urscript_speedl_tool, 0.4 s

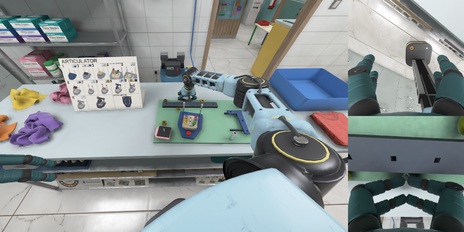R 85 563 623, -1 97 26, -100 0 -4, 3, tips 19 -9 109, 19 10 108, -19 7 108, -19 -6 108. L -344 299 52, 0 100 0, 84 0 55, 112, tips 19 66 131, 19 -66 131, -19 -66 131, -19 66 131. Base. Head -33 50. Camera 574, 0 76 65, 100 0 0

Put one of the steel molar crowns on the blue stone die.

speedl(in_tool([-0.007, 0.000, -0.028, 0.00, 0.00, 0.00]), a=5) # right
rq_move(255) # right
set_thumb([0.000, 0.000, 0.000]) # right
set_index([0.000, 0.000, 0.000]) # right
set_middle([0.000, 0.000, 0.000]) # right
set_ring([0.000, 0.000, 0.000]) # right
speedl(in_tool([0.000, -0.001, 0.000, 0.00, 0.00, 0.00]), a=5) # left
rq_move(0) # left
set_thumb([0.000, 0.000, 0.000]) # left
set_index([0.000, 0.000, 0.000]) # left
set_middle([0.000, 0.000, 0.000]) # left
set_ring([0.000, 0.000, 0.000]) # left
set_base([0.000, 0.000, 0.000])
set_head([0.00, 0.00])
